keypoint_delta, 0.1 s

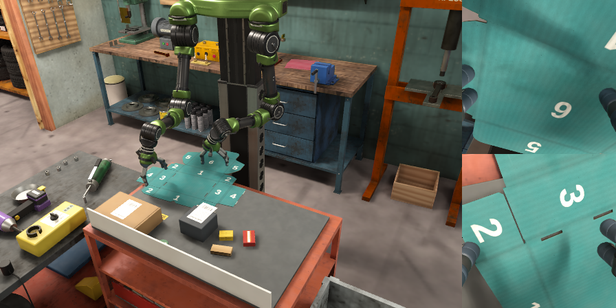R -415 1066 1596, 13 97 22, 60 -25 76, 110, tips 0 -65 146, 12 62 147, -12 62 147. L -132 1097 1741, 8 98 17, -99 5 16, 113, tips 0 65 146, 12 -65 147, -12 -65 147. Base. Camera 1968, -2 52 86, 100 4 0

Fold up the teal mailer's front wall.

R503501478527497514502498486t500516502i500488502m500488502 L490509527511497519495501490t500499500i500502499m500502499 B500500500
